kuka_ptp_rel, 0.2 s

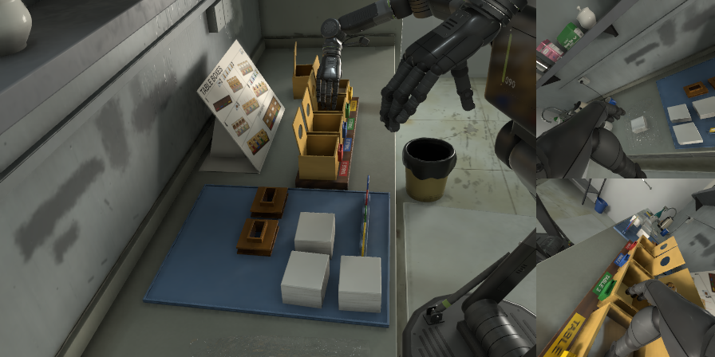R joints 42 88 -66 62 140 -74 -110, 311 -600 79, 4 -1 -100, 38 92 1, 96, tips 15 -13 123, 21 104 125, 4 106 126, -12 106 122, -28 104 103. L joints 110 58 -62 104 84 -104 43, 432 289 474, 0 0 -100, -100 0 0, 96, tips 15 12 123, 21 -106 124, 4 -106 125, -13 -107 122, -28 -104 102. Torso joints 353. Base. Camera 732 864 793, -10 -83 -56, -98 18 -9

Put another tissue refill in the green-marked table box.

R: PTP_REL {A1 0.47, A2 0.48, A3 0.60, A4 0.41, A5 -0.53, A6 -0.70, A7 0.81}
